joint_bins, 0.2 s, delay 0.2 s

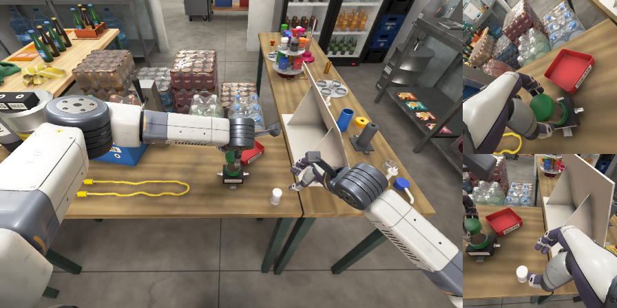R joints 28 40 -42 119 28 -68 75, 530 -108 143, 9 49 -87, 98 -19 0, 46, tips 15 16 124, 24 77 125, 6 77 125, -10 40 66, -21 39 60. L joints 81 23 -102 91 44 -82 102, 609 88 117, -1 1 -100, -91 -42 0, 61, tips 14 -8 124, 24 -84 125, 6 -85 125, -10 -40 65, -22 -40 59. Torso joints 771. Base. Head 10 48. Camera 128 13 661, 67 11 -74, 17 -99 0

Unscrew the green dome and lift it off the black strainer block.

128 128 128 128 128 128 128 120 128 128 128 128 128 128 128 128 128 128 128 128 128 128 128 133 140 121 122 159 186 41 163 128 128 128 128 128 128 128 128 128 128 128 128 128 128 128 128 128 128 128 128 128
